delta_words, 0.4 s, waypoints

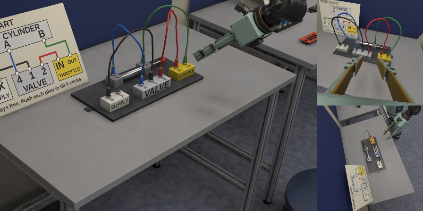R 228 773 1630, -60 69 40, 58 3 82, 62. Camera 977, 4 52 85, 100 -8 0

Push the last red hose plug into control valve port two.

R right 14 up 7 near 5 tipright 1
